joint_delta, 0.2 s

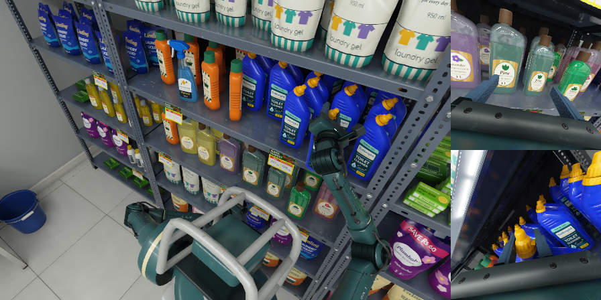R joints 89 8 -42 94 17 -74 -105, 591 -4 656, 96 29 5, 27 -78 -57, 33. L joints 21 57 -61 114 -54 -46 -73, 514 230 140, 99 -15 -6, -15 -99 -1, 106. Torso joints 478. Base. Camera -144 -125 1168, 58 40 -71, 57 -82 -1

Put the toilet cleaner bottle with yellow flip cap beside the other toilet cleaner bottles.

R514479492397500577481467 L499501500501499499501500
